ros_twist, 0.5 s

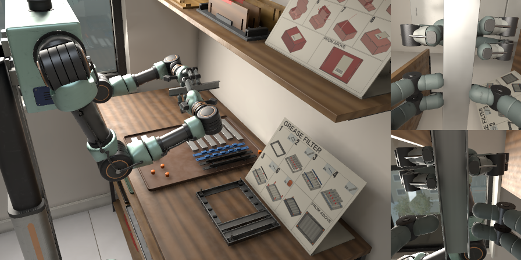R 471 11 392, -1 100 -1, 0 -1 -100, 33, tips 0 -26 129, 12 25 131, -12 24 130. L 524 -1 393, 0 -100 0, 0 0 -100, 23, tips 0 21 129, 12 -19 130, -12 -19 130. Base. Camera 25 -1093 974, 35 77 -53, 92 -40 2

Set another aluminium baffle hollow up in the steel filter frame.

right_twist: {linear: {x: 0.000, y: -0.001, z: 0.000}, angular: {x: 0.00, y: 0.00, z: 0.00}}
right_gripper: {position: 0.023}
right_thumb: {thumb_x: 0.000, thumb_y: 0.006, thumb_z: 0.000}
right_index: {index_x: 0.000, index_y: -0.012, index_z: 0.000}
right_middle: {middle_x: 0.000, middle_y: -0.011, middle_z: 0.000}
left_twist: {linear: {x: 0.000, y: -0.001, z: 0.000}, angular: {x: 0.00, y: 0.00, z: 0.00}}
left_gripper: {position: 0.008}
left_thumb: {thumb_x: 0.000, thumb_y: 0.000, thumb_z: 0.000}
left_index: {index_x: 0.000, index_y: 0.000, index_z: 0.000}
left_middle: {middle_x: 0.000, middle_y: 0.000, middle_z: 0.000}
cmd_vel: {linear: {x: 0.000, y: 0.000}, angular: {z: 0.000}}
